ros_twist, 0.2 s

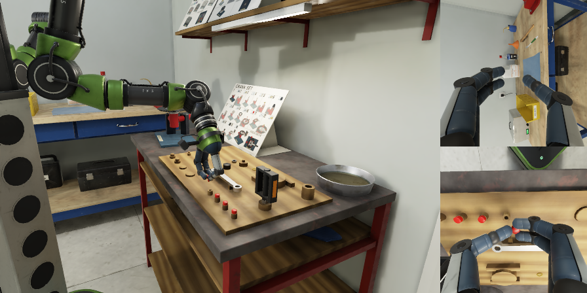R 162 -460 903, 0 -1 -100, 65 76 -1, 1, tips 0 -10 129, 12 7 130, -12 9 131. L 610 413 1241, 90 33 -30, -29 -10 -95, 30, tips 0 24 145, 12 -23 146, -12 -23 146. Base. Camera -504 -705 1223, 91 29 -30, 31 -95 1

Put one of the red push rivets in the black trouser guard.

right_twist: {linear: {x: 0.117, y: 0.073, z: 0.057}, angular: {x: -0.01, y: 0.00, z: -0.48}}
right_gripper: {position: 0.000}
right_thumb: {thumb_x: 0.000, thumb_y: 0.007, thumb_z: -0.002}
right_index: {index_x: 0.000, index_y: 0.000, index_z: 0.000}
right_middle: {middle_x: 0.000, middle_y: 0.000, middle_z: 0.000}
left_twist: {linear: {x: 0.002, y: 0.000, z: -0.001}, angular: {x: 0.00, y: 0.00, z: 0.00}}
left_gripper: {position: 0.030}
left_thumb: {thumb_x: 0.000, thumb_y: 0.000, thumb_z: 0.000}
left_index: {index_x: 0.000, index_y: 0.000, index_z: 0.000}
left_middle: {middle_x: 0.000, middle_y: 0.000, middle_z: 0.000}
cmd_vel: {linear: {x: 0.000, y: 0.000}, angular: {z: 0.00}}
